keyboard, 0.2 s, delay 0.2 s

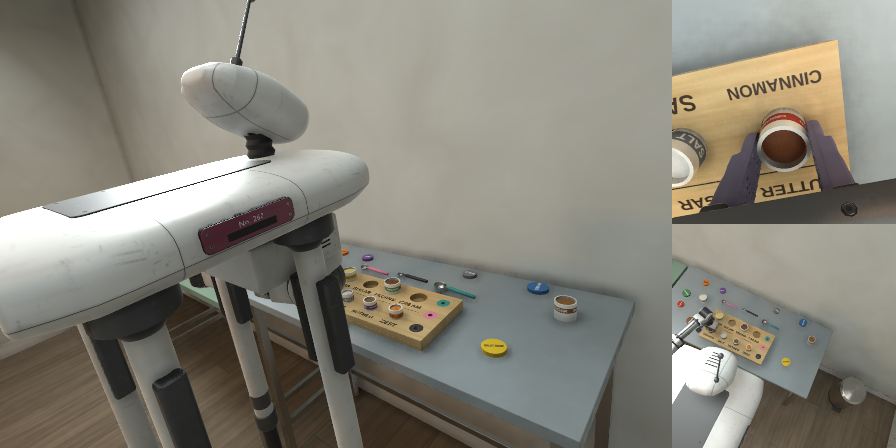R -128 591 1164, 0 100 0, -73 0 68, 39. Base. Camera 649, -5 31 95, 99 16 0

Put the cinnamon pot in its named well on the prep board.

> x11
